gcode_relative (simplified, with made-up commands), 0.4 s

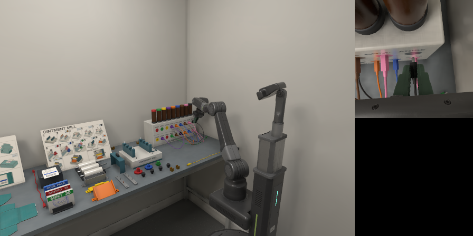R 751 -268 155, 45 0 -89, 1 -100 1, 11. Base. Camera -701 1042 732, 77 -58 -27, -61 -80 -1

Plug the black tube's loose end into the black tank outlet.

G91 G1 X24.1 Y0.6 Z1.3 A0.0 B0.0 C0.0 S0.2
M100 (base) -0.6 -0.1 0.0
